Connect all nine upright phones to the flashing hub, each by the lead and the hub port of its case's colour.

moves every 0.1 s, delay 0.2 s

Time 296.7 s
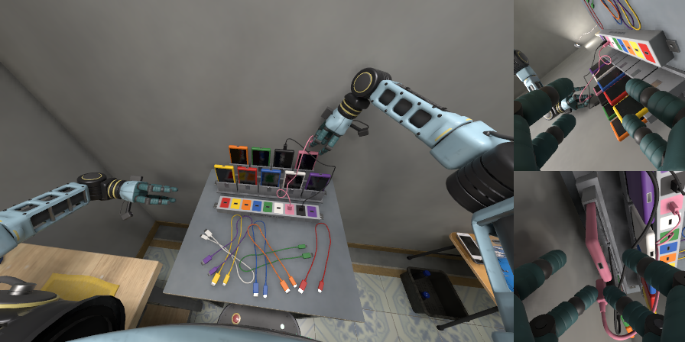C548 R554595368468594508461495408045t519465630i519527631m481510631r481491630e592549289 L430617329598521499484578560043t519530631i519471631m481470631r481530631e379571261

R501502499501500500500
R501504498501500501500
R501505498501499501500
R501505498
R501504498501499501500
R501504498501499501500
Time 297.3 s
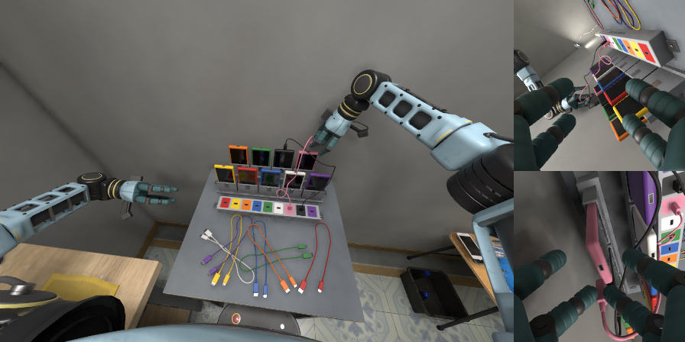C548 R554597368467594509462496408045t519465630i519527631m481510631r481491630e593550289 L430617329598521499484578560043t519530631i519471631m481470631r481530631e379571261

R501505498
R501505498
R501505498
R501505498
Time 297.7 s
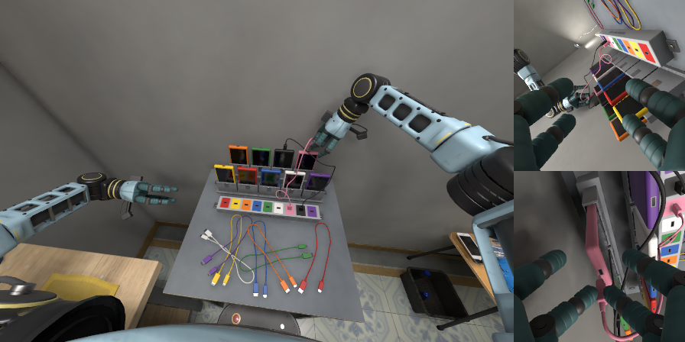C548 R554598368466594509463496407045t519465630i519527631m481510631r481491630e593551288 L430617329598521499484578560043t519530631i519471631m481470631r481530631e379571261

R500505498
R500505499
R500506499
R500507499
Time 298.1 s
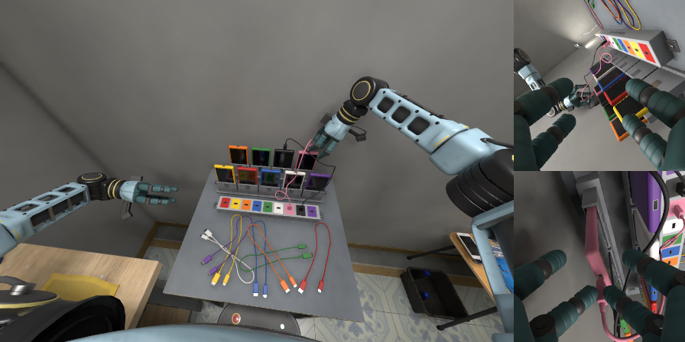C548 R554600368466594510463496407045t519465630i519527631m481510631r481491630e594552288 L430617329598521499484578560043t519530631i519471631m481470631r481530631e380571262

R500508499
R500508499
hold
hold
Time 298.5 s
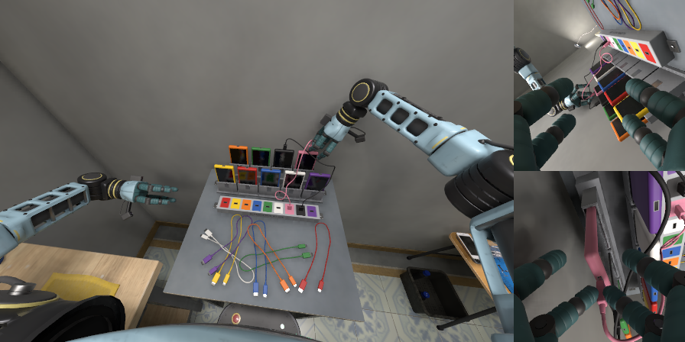C548 R554601368466593510463496407045t519465630i519527631m481510631r481492630e594552289 L430617330598521499484578560043t519530631i519471631m481470631r481530631e380571262

hold
hold
R500505501498496497500
R500503503495488493500
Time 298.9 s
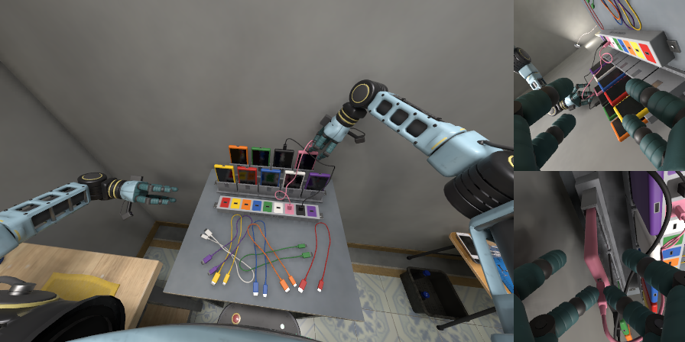C548 R554601368465593510463496407045t519465630i519527631m481511631r481492629e593553289 L430617330598521499484578560043t519530631i519471631m481470631r481530631e380571262

R499502504493484491500
R498503503494487492500
R497505500497493495500
R499507499
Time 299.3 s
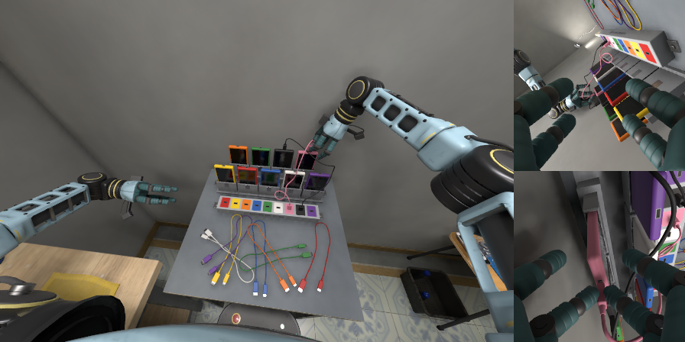C548 R554601369470595501474493404045t519465630i519527631m481511631r481493629e583551294 L430617330598521499484578560043t519530631i519471631m481470631r481530631e379571262

R499508499t500501500
Rt500502500
R499508499t500503500
hold
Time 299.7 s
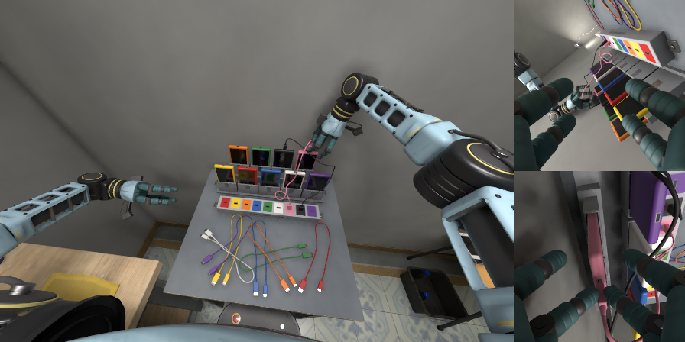C548 R554601369472596499478493403045t519466630i519527631m481511631r481493629e582551294 L430617330598521499484578560043t519530631i519471631m481470631r481530631e379571262

hold
hold
Rm500491496r500506497
Rm500509500r500488500
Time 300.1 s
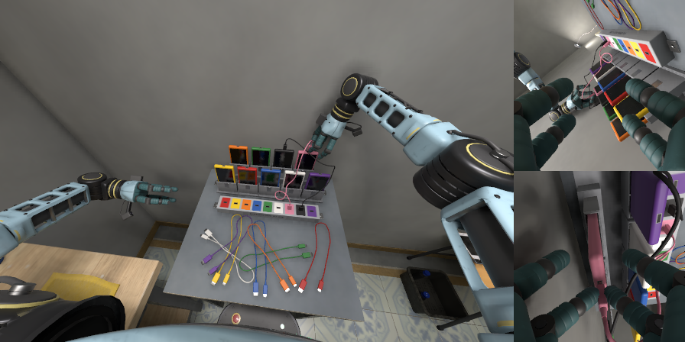C548 R554601369472596499478493403042t519468630i519527631m481511631r481493629e582551294 L430617330598521499484578560043t519530631i519471631m481470631r481530631e380571262

Rm500512499r500490498
Rm500512499r500490498
Rm500505500r500495499
Rt500502500m500497500r500500501
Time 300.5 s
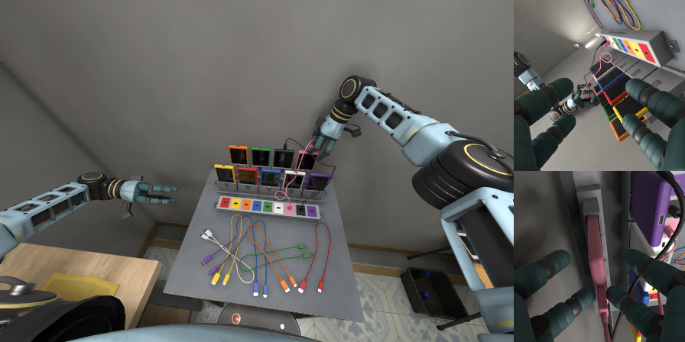C548 R554603369473596499478492403042t519469630i519527631m481518630r481485628e582552293 L430617329598521499484578560043t519530631i519471631m481470631r481530631e380571261

Rm500494501r500503502
Rr500503502
Rr500502502
hold
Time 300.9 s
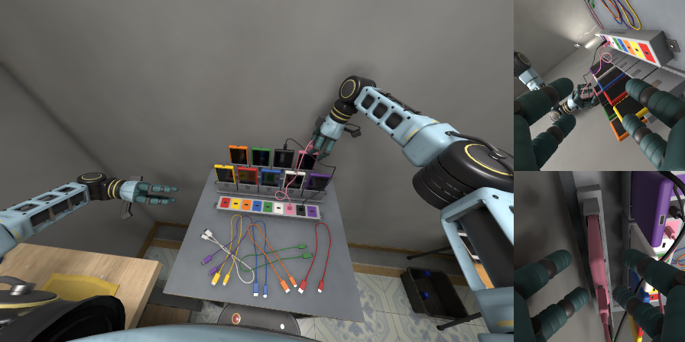C548 R554603369473596499478493403040t519470630i519527631m481518630r481484629e582551293 L430617329598521499484578560043t519530631i519471631m481470631r481530631e379571261

Rm500499500
Rr500500501
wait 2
R501496497
R502492497501499501500
R502488497503497501500
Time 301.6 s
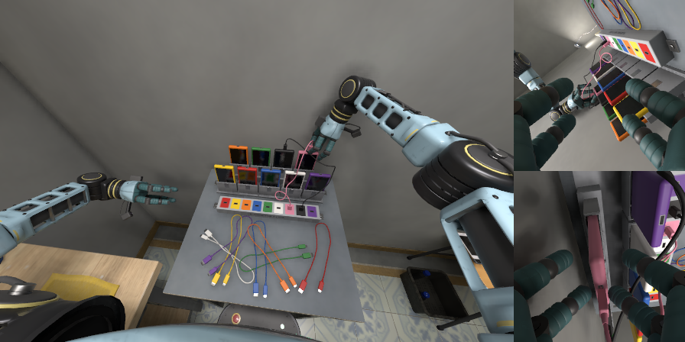C548 R554603368473596499478493403040t519471630i519527631m481516631r481485631e582551293 L430617329598521499484578560043t519530631i519471631m481470631r481530631e380571261

R501486497504494501500
R500486498505492500500
R500487498505492500500
R500491498504494500500
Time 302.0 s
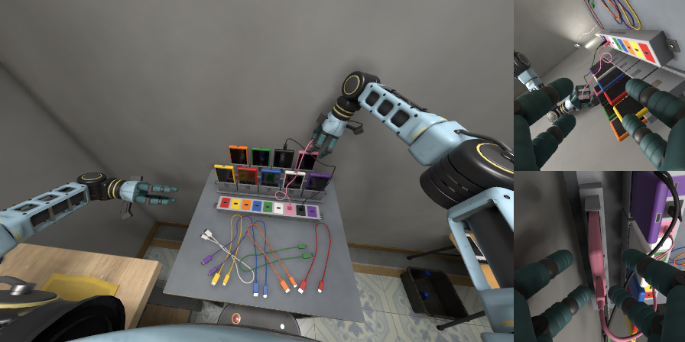C548 R554599368473596501483496402040t519471630i519527631m481516631r481485631e585550292 L430617329598521499484578560043t519530631i519471631m481470631r481530631e379571261

hold
R501498498
hold
hold
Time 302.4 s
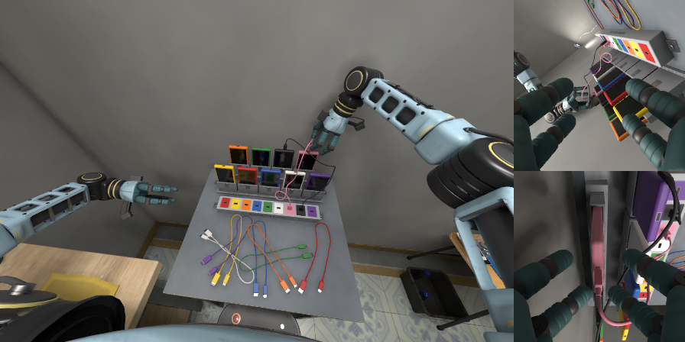C548 R554596368473596503488500401040t519471630i519527631m481516631r481485631e586549292 L430617329598521499484578560043t519530631i519471631m481470631r481530631e379571261

hold
Rt500503501m500492500r500509499
Rm500482494r500517494
hold
Rm500486493r500513493
Rm500481489r500518489
Rm500480488r500519489
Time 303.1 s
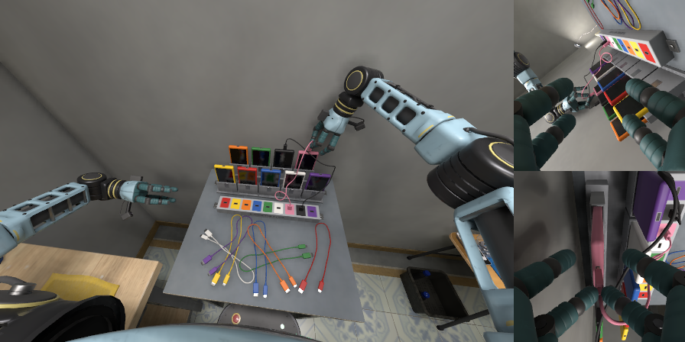C548 R554596368473596503488500401037t519473631i519527631m481508630r481492629e586549292 L430617329598521499484578560043t519530631i519471631m481470631r481530631e379571261

hold
Rm500480489
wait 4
R501498499
hold
hold
hold
